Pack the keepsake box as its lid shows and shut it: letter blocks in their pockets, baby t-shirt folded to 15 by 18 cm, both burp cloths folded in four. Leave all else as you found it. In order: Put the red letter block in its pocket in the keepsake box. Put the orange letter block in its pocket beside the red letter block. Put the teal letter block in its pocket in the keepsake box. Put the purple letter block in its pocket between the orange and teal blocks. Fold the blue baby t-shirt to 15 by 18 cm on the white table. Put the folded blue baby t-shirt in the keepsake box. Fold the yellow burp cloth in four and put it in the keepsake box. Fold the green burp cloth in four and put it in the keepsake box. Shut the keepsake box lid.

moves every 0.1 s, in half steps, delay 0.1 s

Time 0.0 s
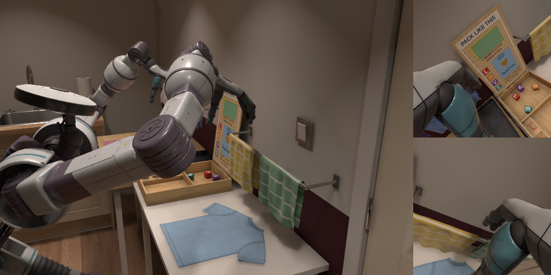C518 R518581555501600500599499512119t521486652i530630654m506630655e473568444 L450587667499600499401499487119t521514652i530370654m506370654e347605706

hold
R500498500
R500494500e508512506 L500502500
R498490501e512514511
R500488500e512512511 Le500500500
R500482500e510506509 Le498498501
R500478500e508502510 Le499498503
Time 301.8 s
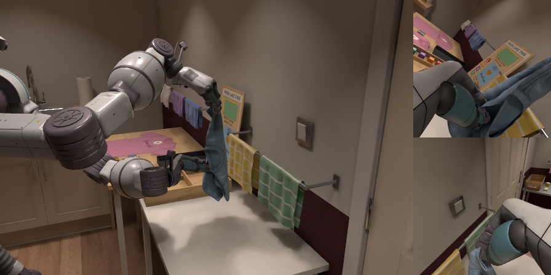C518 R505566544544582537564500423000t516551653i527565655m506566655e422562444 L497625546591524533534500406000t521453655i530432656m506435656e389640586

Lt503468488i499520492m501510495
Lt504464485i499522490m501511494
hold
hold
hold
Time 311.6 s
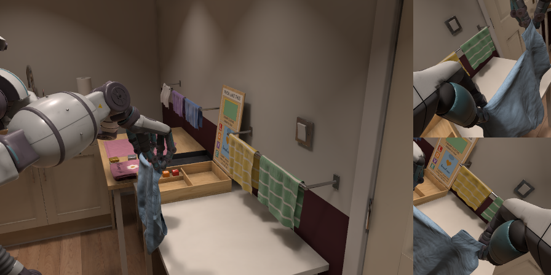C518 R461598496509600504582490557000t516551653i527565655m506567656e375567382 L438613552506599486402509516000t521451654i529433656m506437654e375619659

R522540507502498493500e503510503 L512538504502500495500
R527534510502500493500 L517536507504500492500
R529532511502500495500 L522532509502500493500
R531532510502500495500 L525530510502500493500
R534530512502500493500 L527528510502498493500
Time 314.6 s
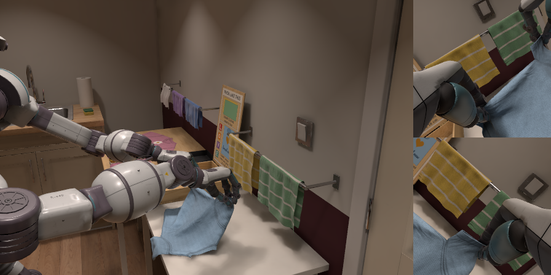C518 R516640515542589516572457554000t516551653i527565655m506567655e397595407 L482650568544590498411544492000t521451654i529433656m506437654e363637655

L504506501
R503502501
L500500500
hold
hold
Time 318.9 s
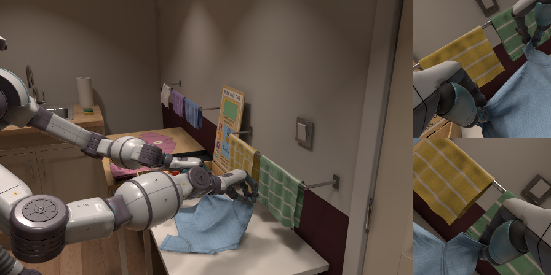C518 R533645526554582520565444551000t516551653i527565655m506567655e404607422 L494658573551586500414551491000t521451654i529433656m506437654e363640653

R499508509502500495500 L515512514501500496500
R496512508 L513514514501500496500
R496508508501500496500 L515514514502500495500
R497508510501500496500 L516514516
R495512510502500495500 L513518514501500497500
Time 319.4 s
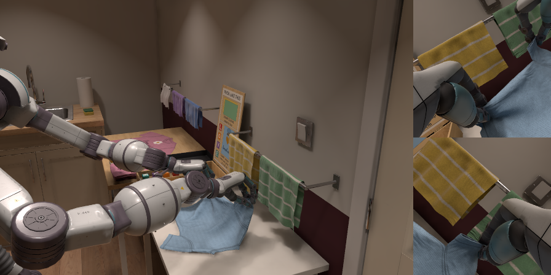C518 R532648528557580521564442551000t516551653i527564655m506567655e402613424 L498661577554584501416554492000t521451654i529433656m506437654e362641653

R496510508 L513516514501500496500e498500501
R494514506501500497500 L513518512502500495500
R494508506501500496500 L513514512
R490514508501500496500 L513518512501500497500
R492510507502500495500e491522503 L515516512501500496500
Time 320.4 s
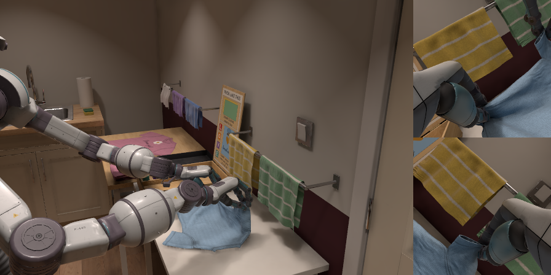C518 R529654532562575523559436549000t516551653i527564655m506567655e397625427 L506670584559581503420559493000t521451654i529433656m506437654e361643651

R497504503 L506506504
R496504501
hold
R500500500
hold
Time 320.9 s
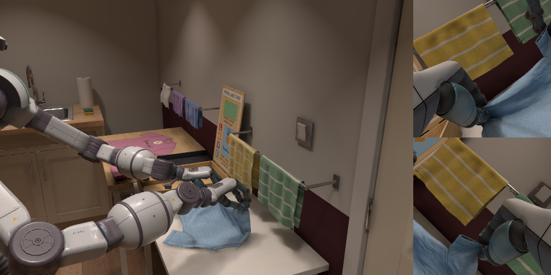C518 R528655533563574523559435549000t516551653i527564655m506567655e396627428 L507671585560580504420560493000t521451654i529433656m506437654e360644651

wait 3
R494502500
R488502502 L498498501
R482504502 L496496501
R478506503 L494494500
R473510503 L492496501
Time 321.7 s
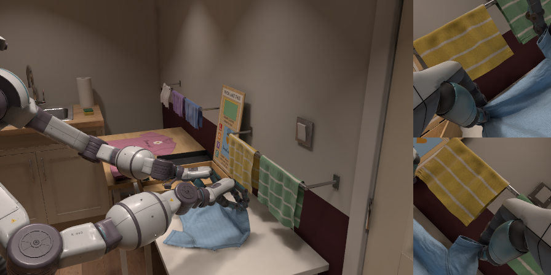C518 R526655533563574523559435549000t516551653i527564655m506567655e395628427 L507671585560580504420560493000t521451654i529433656m506437654e360643651

R473510503 L492498501
R475510502 L494500500
R477510502 L494502500
R477510502499500503500 L494502500
R477514500 L493502498
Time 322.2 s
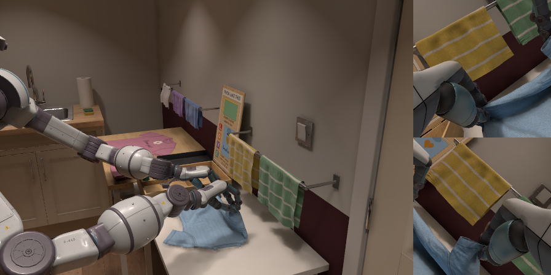C518 R520657534563574523559435549000t516551653i527564655m506567655e390633425 L505670585560580504420560493000t521451654i529433656m506437654e359644652

R477512500 L493502498501500502500
R477514500501500502500 L492504501
R478512499 L494502500
R478514499499500503500 L493506498
R478514499 L493504498498500501500
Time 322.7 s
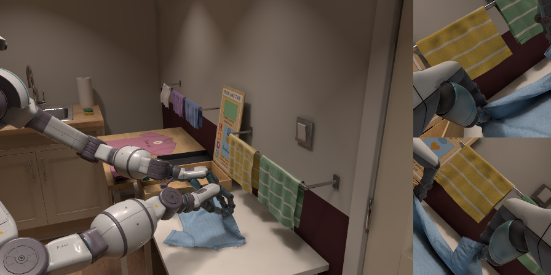C518 R513661534561576523560437549000t516551653i527564655m506567655e386635423 L503671585559580504420559493000t521451654i529433656m506437654e358644653

R478514499499500503500 L493504498
R480518498499500503500e492498488 L493504498499500503500
R480514498499500503500e494496489 L493506498
R482516498499500504500e493500492 L493506498
R481520500499500504500 L493508498501500502500
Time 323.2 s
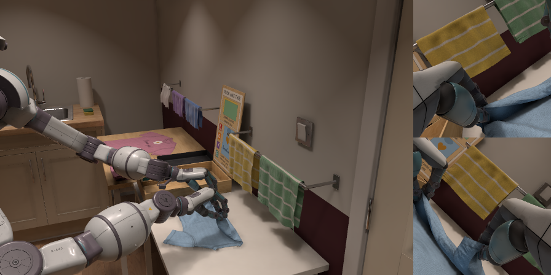C518 R508665533560577522561438550000t516551653i527564655m506567655e384636421 L501672584558581503419558493000t521451654i529433656m506437654e357645653

R483520500499500504500 L493506498e502496506
R480520498 L493506498499500503500
R480518498497498503500 L493506498
R482518498497498503500 L494504500
R487514498499500503500 L496504499499500503500
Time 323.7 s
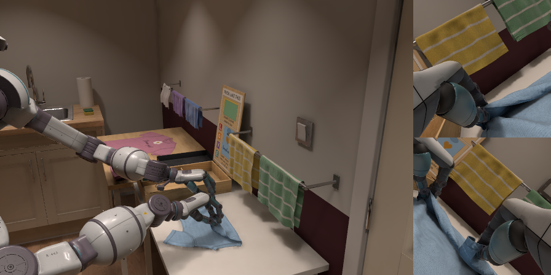C518 R503670533557579521563441550000t516551653i527564655m506567655e381637419 L499674584557582503418557493000t521451654i529433656m506437654e356644654

R487516498499500504500 L496506499
R491510499
R493506498 L498502501
R496504501 L498502501
hold
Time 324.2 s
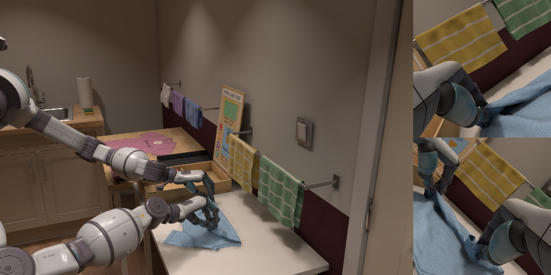C518 R500673532555581521564443551000t516551653i527564655m506567655e380638418 L498675584556583502418556492000t521451654i529433656m506437654e356645654

hold
hold
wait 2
R504496501 L502498499
R511490500
R520486502 L504496501
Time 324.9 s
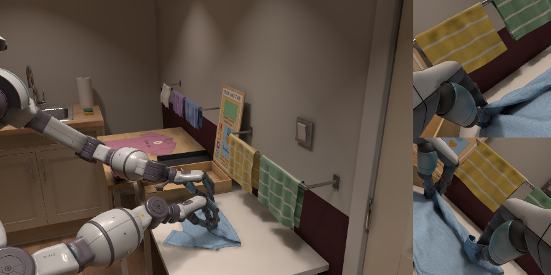C518 R500673533555581521564443551000t516551653i527564655m506567655e380638418 L498675584556583502418556492000t521451654i529433656m506437654e356645654

R524482502499500498500 L505496502
R525480504501500497500 L507496502
R525482504 L507496502
R525480504501500497500 L506496500
R525480504 L507496502
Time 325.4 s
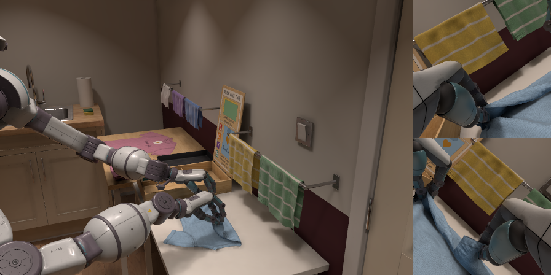C518 R506669533556580521564442551000t516551653i527564655m506567655e384635420 L499674584556583502418556492000t521451654i529433656m506437654e357644654

R523482505 L505496502
R525480504 L505496502
R524480502501500497500 L506496500
R526482502 L506498500
R528484503e518486511 L506498500
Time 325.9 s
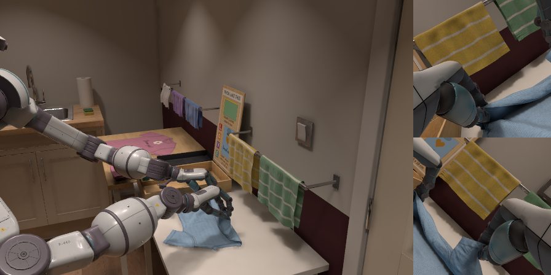C518 R513663534557579522563441550000t516551653i527564655m506567655e389632422 L501673584556583502418556492000t521451654i529433656m506437654e358644654

R529488505499500498500e520486514 L507498502
R530492507501500497500e516492516 L510500503
R530494507501500497500e515496518 L511500502
R530498507501500497500e515498520 L510504503
R530496507e515498520 L510502503
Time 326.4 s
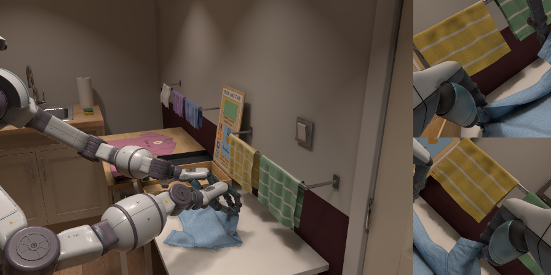C518 R521661536558578522562440550000t516551653i527564655m506567655e393630426 L504673585556583502418556492000t521451654i529433656m506437654e359643653

R527498505501502497500e513498519 L510502503
R523500505e510500518 L510502503
R504506501499500498500 L507502502
R484510497498500501500 L503504501
R471512495499500503500
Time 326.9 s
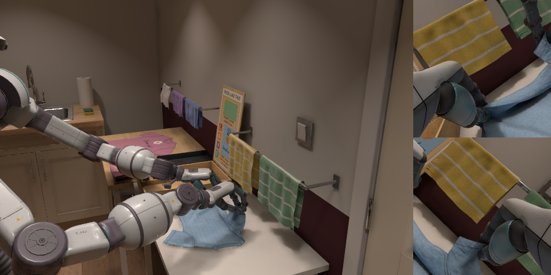C518 R525661537559577522561439550000t516551653i527564655m506567655e396629430 L506674586556583502417556492000t521451654i529433656m506437654e360643652

R471512495 L497500499
R471514495499500503500 L497502499
R473516497
R476518498499500503500 L498504501
R477522495 L497504499
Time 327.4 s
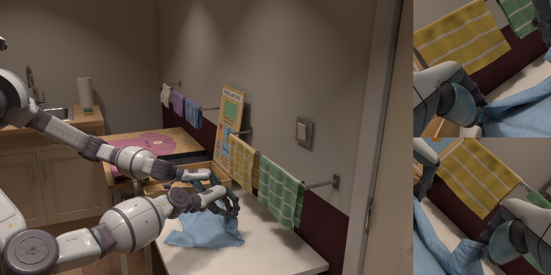C518 R518664536558579521563440550000t516551653i527564655m506567655e392632427 L505674585556583502418556492000t521451654i529433656m506437654e360643652

R477520495499500503500 L497502499
R478524497 L497502499
R478522499499498503500 L496504499
R478524497
R480518496501500502500 L498502501
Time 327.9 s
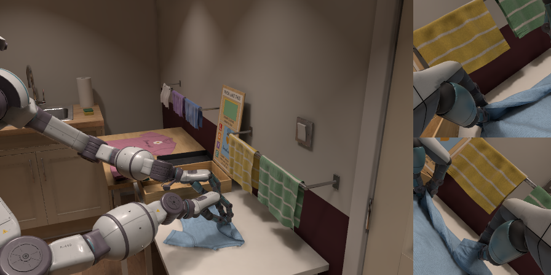C518 R512671535556580521564442551000t516551653i527564655m506567655e388635425 L504675585556583502418556492000t521451654i529433656m506437654e359644652

R482516498501500502500 L497502499
R489512500 L497502499
R491510499
R496506499
hold
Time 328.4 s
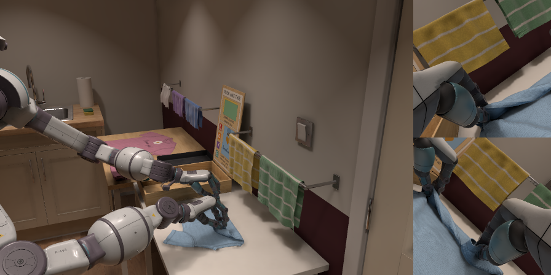C518 R508674534555581521564443551000t516551653i527564655m506567655e385637423 L504676585556583502418556492000t521451654i529433656m506437654e359644652

hold
hold
R496498499499500503500t508527489i502482492m500490495 L498500501501500502500t503471488i500520492m500507496
R493498498498500505500t507509496i502499499m500501498 L496498499499500503500t502488495i500506497m500496499
R491498499498500505500t506489500i502513500m500512500 L496496499499500503500t500509499i500489500m500488500
R489500498498500505500t504481501i500518501m501516500 L496498499499500504500t499518500i498483499m501481501
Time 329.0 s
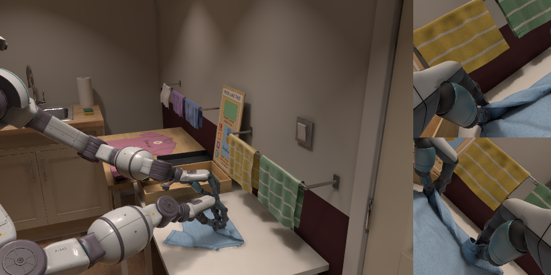C518 R507674534554582520566445551000t517551653i530565655m505568655e385636423 L504675585555583502417555492000t521451654i531433656m505434654e359644652

R489498498499500504500t504479501i500519500m500515500 L496498499499500504500t500520500i499482499m500483500
R491496499499500504500t501488500i500510499m500508499 L496496499498500505500t500511500i500490499m500490500
R491498499498500505500t500497500i500503499m500502500 Li500497500m500497500
R491496499498500505500e509482490 L497496499499500503500t500499500i500501500
R491498499499500504500e507484491 L495498498499500504500
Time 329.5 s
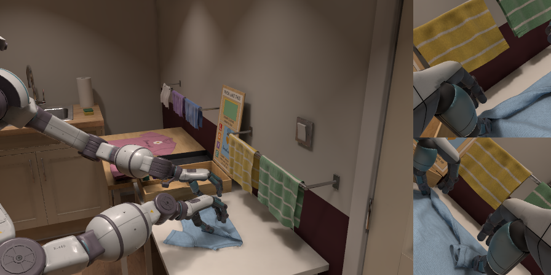C518 R504674533550584518568448552032t521531653i530584655m506584655e386633421 L502675585552585501415552492033t521469653i530415655m506416654e359642653

R490498497499500504500 L495496498498500505500
R490498497498500505500 L497496499
R491498499498500505500 L497498499499500503500
L498498501
hold
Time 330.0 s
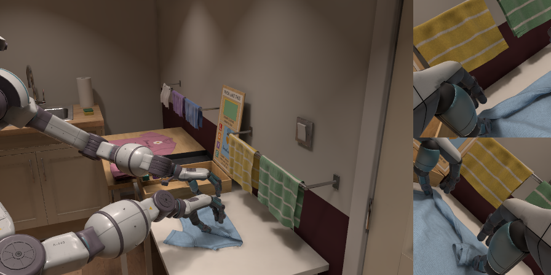C518 R502673533547587517570451553031t521532654i530584655m506584655e387630418 L501674584550587500414549491031t521468653i530416655m506416654e360642654

L500500500
hold
R499498498 L499498498
R492492496502502506500 L495492498497500503500e503488509
R486482496506504511500 L489482498492500507500
R479472495508506516500 L482468498489502510500
R473470490507508521500 L476466498488502513500
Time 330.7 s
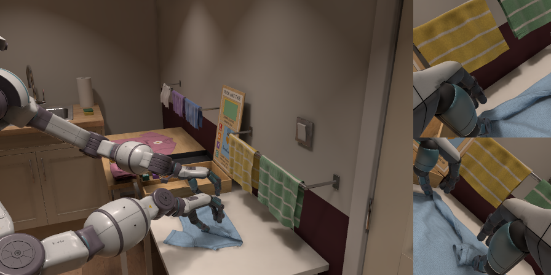C518 R500671533544588519572453551031t521532654i530584655m506584655e388628417 L500672584548588498412547490031t521468653i530416655m506416654e361639655

R469468490508508523500 L473466497488502515500
R467474490508510523500 L471474495489502517500
R464482489502512523500 L466480495494498519500
R461488492495512523500 L462486494499496522500
R459492493493512523500e509480497 L459492493502496523500e513478508
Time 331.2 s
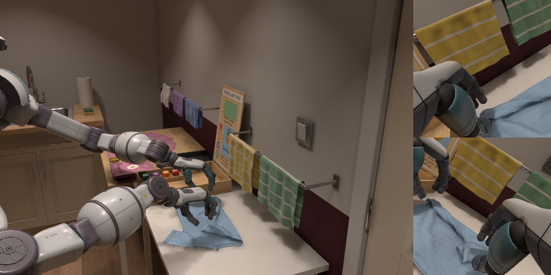C518 R492665530530593521583464542031t521532654i530584655m506584655e388623412 L493666583537592489407535487031t521468653i530416655m506416654e360634661

R459496493493514523500e510482499 L458498494502496525500
R458496494493514523500 L458500494502496525500
R458498494493514522500 L458500494502496525500
R461498492493512522500 L460500495502496525500
R464502494493512522500 L462504494502496523500
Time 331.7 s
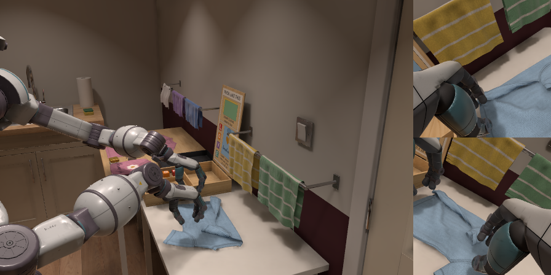C518 R479664528510599513594486532031t521532654i530584655m506584655e389619412 L480665581516598491402514483031t521468653i530416655m506416654e363630662

R468510494495508517500 L468512494500496517500
R472518493497504510500 L473518495500498511500
R478520493 L479522495
R486518496 L486520496
R493512498 L493512498
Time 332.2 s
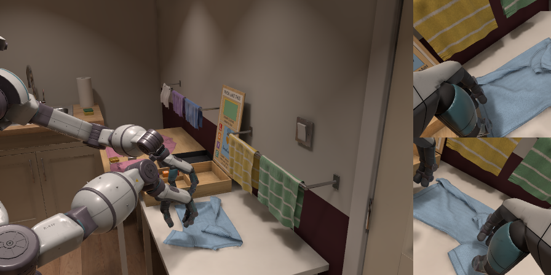C518 R471666526500600509597498526031t521532654i530584655m506584655e389620412 L472667580503600491402502481031t521468653i530416655m506416654e363631662

hold
R502500499 L502500499
hold
hold
hold
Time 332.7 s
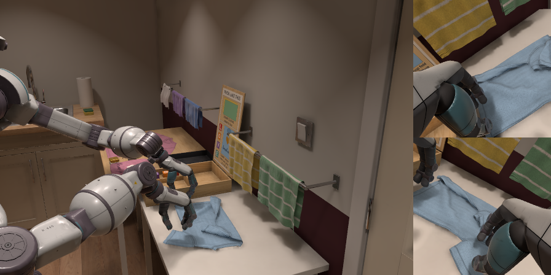C518 R470669525499600509597498526031t521532654i530584655m506584655e388620411 L470669579503600492402501481031t521468653i530416655m506416654e362632661

R500514500t500498500i500502500m500502500 L500514500t500501500i500499500m500499500e501498502
R498528501 L499526498
R498534501i500501500e496508501 L497534499
R500530500e496506501 L497532499t500501500m500499500
R499532498500502500500e494510502 L497532499
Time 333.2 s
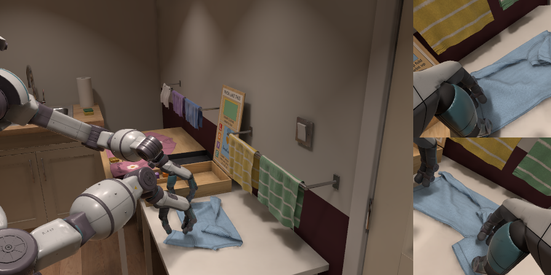C518 R470674526499600509597498526035t521530654i530586655m506586655e388622412 L470675579503600492402501481033t521469654i530415655m506415654e362632661

R496532499 L499530496
R497520499 L499520498
R500506500
L500500500
hold
hold
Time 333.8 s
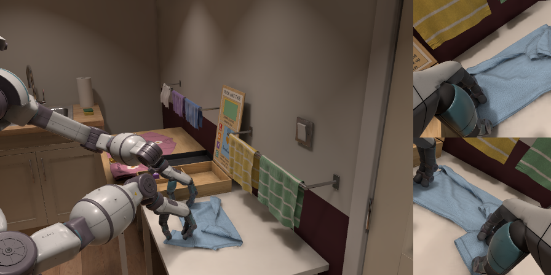C518 R470679525499600509597498525035t521530654i530586655m506586655e387624412 L470680578503600492402501481034t521469653i530415655m506415654e360635660

R500502500 L500502500
R500506500 L500506500
R500508500 L500508500
R500506500 L499506498
R500508500 L499506498
Rm500501500 L502508499
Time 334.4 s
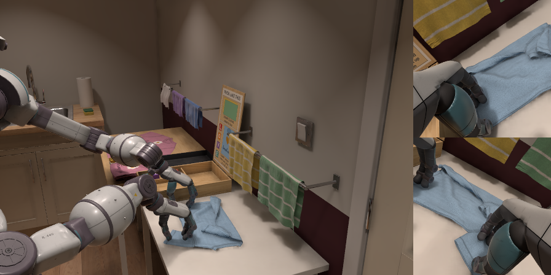C518 R470679525500600509597498525035t521530654i530586655m506585655e386624412 L470681578503600492402502481034t521469653i530415655m506415654e360635660

Rt501500499 L502510499
hold
R501506502 L500508500
R501506502 Lt501500500
L500506500
R500508500
Rt500500501 Lm500499501
hold
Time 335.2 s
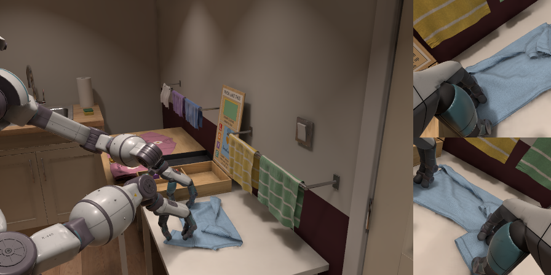C518 R470680525500600509597498525035t522530653i530585655m506585654e386624412 L470681578503600492402502481034t521469653i530415655m506415654e360635660

hold
L500506500500500500500
Rt500502500i500498500m500499501 Lt501497500i500502500m500501501
R501508502t500505500i500495500m500496500 L502508499t500494500i500505500m500505500
R503508501i500495500m500495500 L504508501
R504506501t500505500i500494500m500495500 L504508501t500495500i500505500m500505500
R507508502t500505500i500494500m500496501 L504506501t500495500i500505500m500504500
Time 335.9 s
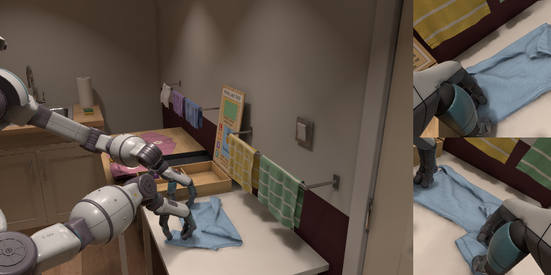C518 R470680526499600509597498525028t522533653i530581655m506582654e387624412 L470681578504600492402502481026t521465653i530419655m506419654e360635660

Rt500505500i500494500m500496500 L506506500i500505500m500504500
R504506501t500505500i500494500m500496500 L507508502t500495500i500505500m500504501
R504508501t500505500i500494500m500495500 Lt500495500i500505500m500504501
R507508502t499505500i500494500 L504506501t500495500i500506500m500504501
Rt499505500i500494500m500496501 L504506501t500495500i500506500m500504500
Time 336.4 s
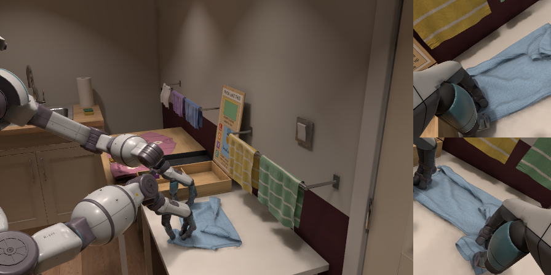C518 R471680526499600509597498525013t522540654i530573655m506575654e387624413 L471681579504600492402502481012t522458653i530426655m506426654e361635659

R506506500t500506500i500493500m500496501 L505508502t500495500i500506500m500504501
R506508500t500506499i500493499m500496500 L505508502t500495500i500506500m500504501
R504508501t500506500i500493499m500495500 L504508501t500494500i500507500m500504501
R504506501t500506500m500496500 L504508501t500494499i500507499m500504500
R504508501t500501500m500496501 L505508502t500492499m500505500
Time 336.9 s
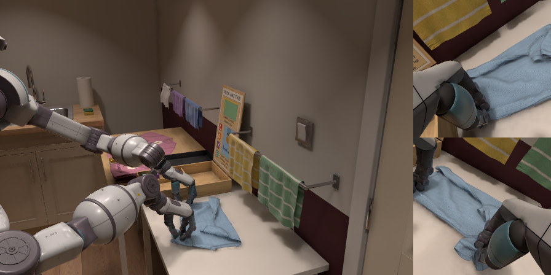C518 R472680526499600509597498525000t522546654i530565655m506568654e388624414 L473681579504600492402502481000t522453654i530434656m506433654e361635659

R504508501t500500499m500495500 Lt500496499m500505500
Rm500495500 Lt500494499m499500500
Rt501515496i499491497m500499499 Lt501484495i499511496m500503498
Rt502526492i499485494m500497497 Lt503473490i499517493m500506496
Rt504534487i498479491m500495496 Lt504466486i499522491m501509496
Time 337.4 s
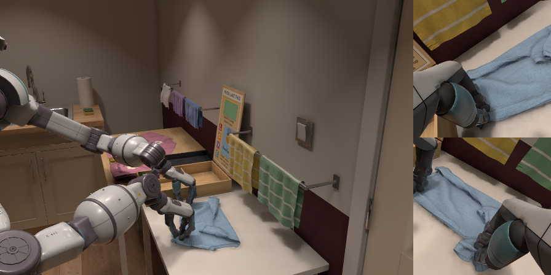C518 R473680526499600509597498525000t521545654i530563655m506561654e388625414 L473681579504600492402502481000t521453655i530437655m506436654e362635659

R502506499t504532487 L501506502
Rm501493496 Lm501508496
hold
hold
R502500499499500503500 L501502502501500502500
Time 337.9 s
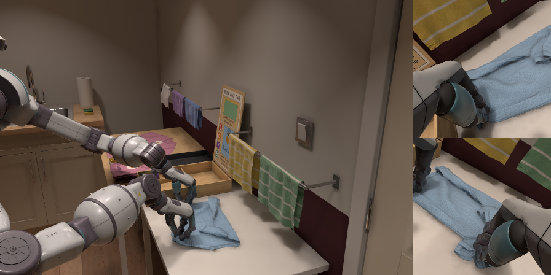C518 R473680526499600509597498526000t521549654i532561655m506563654e388625414 L473681579504600492402502481000t520451654i528440654m505437654e362635659

R504492499499500504500 L501498504499500504500
R506484500498500507500 L503490503500500506500
R506476500497500510500 L505484502499500509500
R508474504497500510500 L506480500499500509500
R511474502497500510500 L507482502499500509500
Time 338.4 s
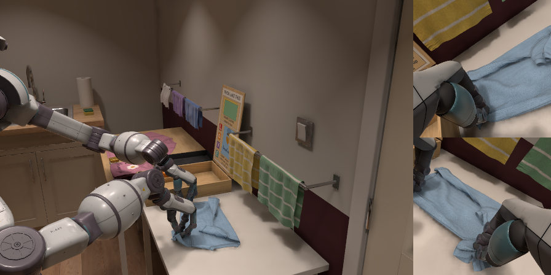C518 R473676526494600508597504526000t521549654i532561655m506563654e390623415 L474678579498600491402497481000t519451654i528440654m505437654e363634658

R514476504498498511500 L509484501499500509500
R518478504496500514500 L510488503498500511500
R521480505496500512500 L510490503498500511500
R521482505496500512500 L512490504498500511500
R523484507496500512500 L514490504498500511500
